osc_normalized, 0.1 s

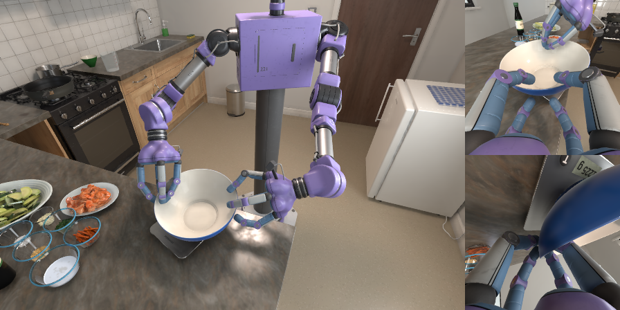R 665 -475 1019, 64 1 -77, 73 31 61, 8, tips 0 -19 177, 8 -2 177, 0 9 177, -16 0 177. L 706 -248 1012, -9 -94 -34, -73 -17 66, 65, tips 0 45 178, 36 3 177, -2 -39 178, -38 -3 178. Camera 1195 -276 1579, -79 4 -61, 8 100 -4

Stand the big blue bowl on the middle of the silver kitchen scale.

[-0.009, -0.003, -0.005, 0.003, -0.014, 0.000, 1.00, 0.000, 0.000, 0.000, 0.000, 0.000, 0.000, 0.000, 0.000, 0.000, 0.000, 0.000, 0.000, 0.001, 0.017, 0.025, 0.000, 0.000, 0.000, 0.37, 0.000, -0.023, 0.006, 0.000, 0.000, 0.000, 0.000, 0.000, 0.000, 0.000, 0.000, 0.000]
